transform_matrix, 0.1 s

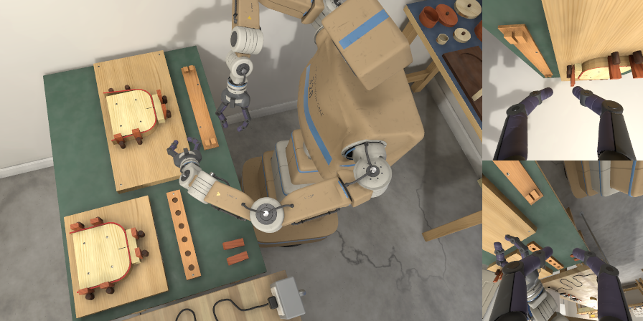R 359 -3 241, 8 37 -93, -92 39 7, 31, tips 0 -24 146, 0 24 146. L 532 -5 147, 14 -83 -54, 99 16 0, 31, tips 0 24 145, 0 -23 146. Base. Camera 464 564 1327, -10 -37 -92, -99 12 6
right matrix: -0.393 -0.916 0.084 0.359 -0.841 0.395 0.370 -0.003 -0.372 0.075 -0.925 0.241; gripper: 0.031; thumb: 0.000 -0.024 0.146; index: 0.000 0.024 0.146
left matrix: -0.089 0.986 0.138 0.532 0.535 0.164 -0.829 -0.005 -0.840 0.000 -0.542 0.147; gripper: 0.031; thumb: 0.000 0.024 0.145; index: 0.000 -0.023 0.146
base: 0.000 0.000 0.000

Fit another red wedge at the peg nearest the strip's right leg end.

right matrix: -0.392 -0.916 0.085 0.359 -0.841 0.395 0.370 -0.003 -0.373 0.074 -0.925 0.241
left matrix: 0.014 0.989 0.146 0.520 0.605 0.108 -0.789 0.017 -0.796 0.099 -0.597 0.141; index: 0.000 -0.024 0.146
